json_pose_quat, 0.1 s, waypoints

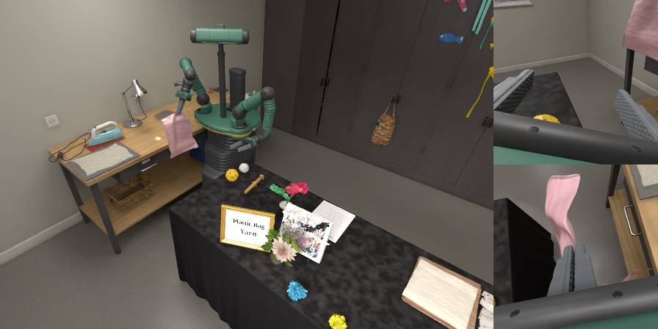R 460 -10 408, 52 1 -85, 0 -100 -1, 2. L 297 370 192, 95 -30 -11, -32 -90 -31, 110. Base. Camera 1597 1534 1266, -64 -52 -57, -64 77 1
{"right": {"position": [0.460, -0.010, 0.408], "rotation": [0.004, -0.962, 0.000, -0.272], "gripper": 0.002}, "left": {"position": [0.297, 0.370, 0.192], "rotation": [0.002, -0.709, 0.229, -0.667], "gripper": 0.110}, "base": [0.000, 0.000, 0.000]}

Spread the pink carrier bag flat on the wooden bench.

{"right": {"position": [0.460, -0.041, 0.382], "rotation": [0.003, -0.963, 0.004, -0.269], "gripper": 0.000}, "left": {"position": [0.297, 0.369, 0.193], "rotation": [0.003, -0.709, 0.229, -0.667]}}
